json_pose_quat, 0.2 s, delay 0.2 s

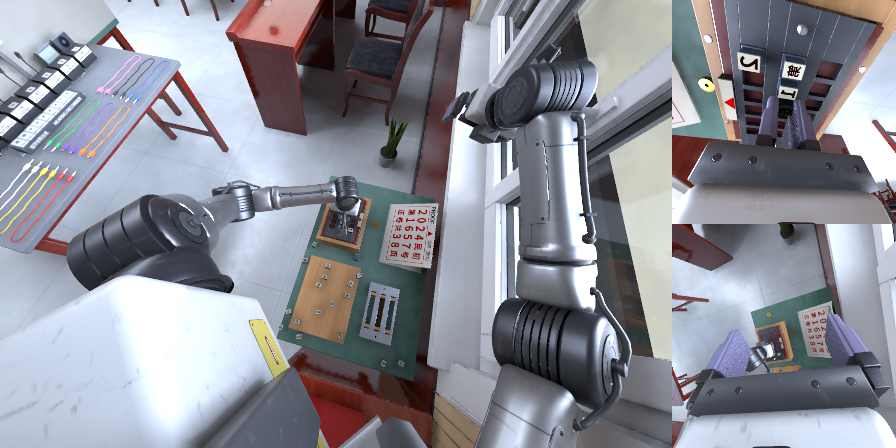R 632 206 517, 35 45 -82, 57 -80 -19, 94. L 407 325 99, 0 0 -100, -66 75 0, 16. Base. Head 57 68. Camera 191 48 874, 20 31 -93, 84 -54 0
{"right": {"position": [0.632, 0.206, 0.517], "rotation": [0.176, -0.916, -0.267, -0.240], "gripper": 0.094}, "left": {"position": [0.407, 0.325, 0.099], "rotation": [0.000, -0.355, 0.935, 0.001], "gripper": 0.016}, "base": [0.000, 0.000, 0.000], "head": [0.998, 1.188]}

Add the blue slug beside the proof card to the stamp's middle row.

{"right": {"position": [0.633, 0.206, 0.518]}, "left": {"position": [0.407, 0.324, 0.100], "rotation": [0.000, -0.355, 0.935, 0.000], "gripper": 0.031}}
